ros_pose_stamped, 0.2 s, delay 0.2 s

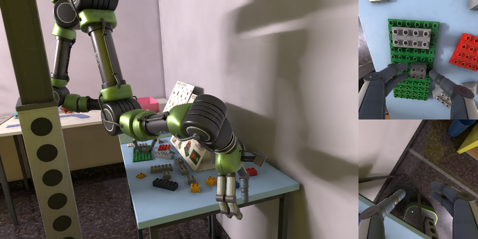R 248 -652 143, 7 -19 -98, -90 -43 1, 52, tips 0 -35 145, 12 34 146, -12 34 146. L 315 105 30, -5 2 -100, 93 -37 -6, 43, tips 0 31 145, 12 -30 147, -12 -30 147. Base. Camera -111 -1032 492, 47 84 -26, 86 -50 -6
right_pose: {position: {x: 0.2482, y: -0.6523, z: 0.1426}, orientation: {x: 0.841, y: -0.531, z: 0.082, w: 0.061}}
right_gripper: {position: 0.0519}
right_thumb: {thumb_x: 0.0000, thumb_y: -0.0352, thumb_z: 0.1453}
right_index: {index_x: 0.0115, index_y: 0.0337, index_z: 0.1465}
right_middle: {middle_x: -0.0115, middle_y: 0.0338, middle_z: 0.1464}
left_pose: {position: {x: 0.3153, y: 0.1050, z: 0.0305}, orientation: {x: -0.829, y: -0.559, z: 0.015, w: 0.025}}
left_gripper: {position: 0.0432}
left_thumb: {thumb_x: 0.0000, thumb_y: 0.0307, thumb_z: 0.1452}
left_index: {index_x: 0.0115, index_y: -0.0296, index_z: 0.1467}
left_middle: {middle_x: -0.0115, middle_y: -0.0296, middle_z: 0.1466}
base: {forward: 0.0000, left: 0.0000, turn_left: 0.000}

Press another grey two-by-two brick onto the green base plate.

right_pose: {position: {x: 0.2483, y: -0.6523, z: 0.1424}, orientation: {x: 0.841, y: -0.531, z: 0.082, w: 0.061}}
right_gripper: {position: 0.0523}
right_thumb: {thumb_x: 0.0000, thumb_y: -0.0352, thumb_z: 0.1451}
right_index: {index_x: 0.0115, index_y: 0.0344, index_z: 0.1465}
right_middle: {middle_x: -0.0115, middle_y: 0.0344, middle_z: 0.1464}
left_pose: {position: {x: 0.3161, y: 0.0914, z: 0.0655}, orientation: {x: -0.829, y: -0.559, z: 0.015, w: 0.025}}
left_gripper: {position: 0.0520}
left_thumb: {thumb_x: 0.0000, thumb_y: 0.0355, thumb_z: 0.1451}
left_index: {index_x: 0.0115, index_y: -0.0337, index_z: 0.1467}
left_middle: {middle_x: -0.0115, middle_y: -0.0339, middle_z: 0.1466}
